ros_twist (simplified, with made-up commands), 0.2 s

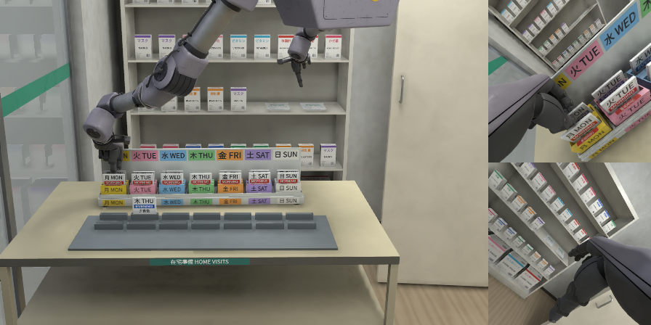R 768 -443 308, 25 -39 -89, 82 -40 41, 96, tips 15 -12 123, 26 105 124, 5 106 125, -16 106 122, -40 102 103. L 533 431 105, 11 -1 -99, -83 55 -10, 1, tips 14 -38 124, 21 -55 125, 5 -53 126, -12 -43 56, -28 -40 50. Base. Camera -1238 994 700, 82 -48 -30, -51 -86 0

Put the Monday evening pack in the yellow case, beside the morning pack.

right_twist: {linear: {x: 0.000, y: 0.000, z: 0.000}, angular: {x: 0.00, y: 0.00, z: 0.00}}
right_gripper: {position: 0.096}
right_thumb: {thumb_x: 0.000, thumb_y: 0.000, thumb_z: 0.000}
right_index: {index_x: 0.000, index_y: 0.000, index_z: 0.000}
right_middle: {middle_x: 0.000, middle_y: 0.000, middle_z: 0.000}
right_ring: {ring_x: 0.000, ring_y: 0.000, ring_z: 0.000}
right_little: {little_x: 0.000, little_y: 0.000, little_z: 0.000}
left_twist: {linear: {x: 0.000, y: 0.000, z: 0.000}, angular: {x: 0.00, y: 0.00, z: 0.00}}
left_gripper: {position: 0.002}
left_thumb: {thumb_x: 0.000, thumb_y: 0.011, thumb_z: 0.000}
left_index: {index_x: 0.000, index_y: -0.011, index_z: 0.001}
left_middle: {middle_x: 0.000, middle_y: -0.010, middle_z: 0.000}
left_ring: {ring_x: 0.000, ring_y: 0.000, ring_z: 0.000}
left_little: {little_x: 0.000, little_y: 0.000, little_z: 0.000}
cmd_vel: {linear: {x: 0.000, y: 0.000}, angular: {z: 0.00}}
